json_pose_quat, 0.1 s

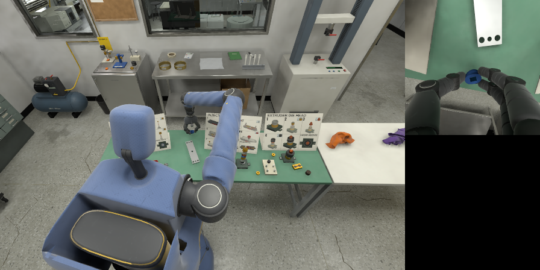R 835 97 837, 0 0 -100, -36 93 0, 25, tips 0 -25 176, 15 21 178, -15 23 178. Base. Camera -201 -302 2012, 64 19 -74, 25 -97 -3
{"arm": {"position": [0.835, 0.097, 0.837], "rotation": [0.000, 0.183, -0.983, 0.001], "gripper": 0.025, "thumb": [0.000, -0.025, 0.176], "index": [0.015, 0.021, 0.178], "middle": [-0.015, 0.023, 0.178]}, "base": [0.000, 0.000, 0.000]}

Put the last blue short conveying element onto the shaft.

{"arm": {"position": [0.812, 0.095, 0.868], "rotation": [-0.003, 0.161, -0.987, 0.003], "gripper": 0.010, "thumb": [0.000, -0.018, 0.174], "index": [0.015, 0.017, 0.177], "middle": [-0.015, 0.018, 0.177]}}
